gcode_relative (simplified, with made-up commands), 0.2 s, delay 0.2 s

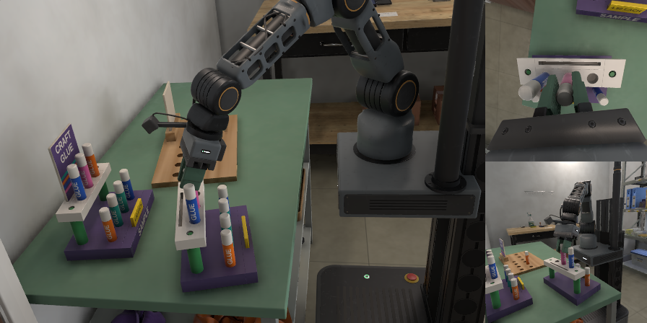R 474 377 188, 37 17 -91, 40 -92 0, 20. Base. Camera 197 1151 678, 18 -85 -49, -98 -15 -10

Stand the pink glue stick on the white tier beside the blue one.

G91 G1 X0.1 Y0.1 Z-4.3 A0.0 B0.0 C0.0 S17.0
